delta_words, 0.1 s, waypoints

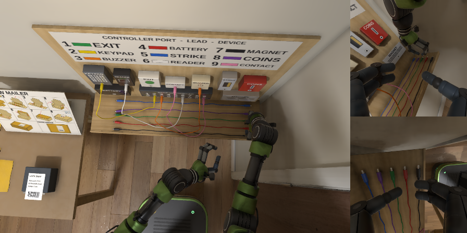R 322 1205 214, -1 100 -2, -5 -2 -100, 22, tips 0 -20 129, 12 19 130, -12 19 130. L 156 1095 96, 67 21 71, 41 70 -59, 48, tips 0 33 129, 12 -32 131, -12 -32 131. Base. Camera 1268, -2 98 22, 100 2 0

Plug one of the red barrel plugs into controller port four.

R left 2 down 6 away 4 tipaway 1 tipright 1t500501499i500500500m500500500 L right 0 close 1t500500500i500500500m500500500 B501500500
